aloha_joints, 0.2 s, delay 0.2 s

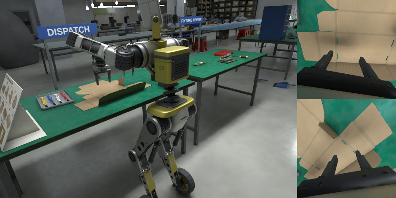R joints 88 34 -92 89 92 -81 85, 489 -123 121, 0 12 -99, -51 -86 -11, 56. L joints 109 24 -122 91 108 -66 50, 475 113 118, 1 0 -100, -15 -99 0, 80. Torso joints 383. Base. Camera -732 777 552, 68 -61 -40, -68 -73 -4
[1.899, 0.428, -2.133, 1.593, 1.881, -1.154, 0.868, 0.73, 1.529, 0.594, -1.601, 1.554, 1.603, -1.414, 1.487, 0.50, 0.383, 0.000, 0.000, 0.000]

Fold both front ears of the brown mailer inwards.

[1.986, 0.684, -2.172, 1.916, 1.772, -1.161, 1.763, 0.73, 1.556, 0.757, -1.636, 1.851, 1.563, -1.449, 2.056, 0.73, 0.382, 0.000, 0.000, 0.000]
